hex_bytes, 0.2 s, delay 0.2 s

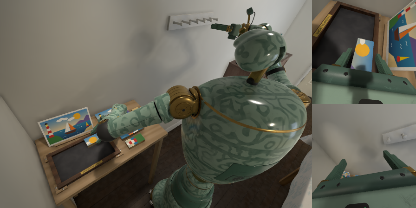R 328 200 862, -89 7 45, 45 16 88, 110. L -266 792 557, -60 62 -50, -64 0 77, 70. Camera 827, 8 66 75, 99 -11 0

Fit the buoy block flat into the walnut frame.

8007FF80080080080000083B81C74377B80486F5E1
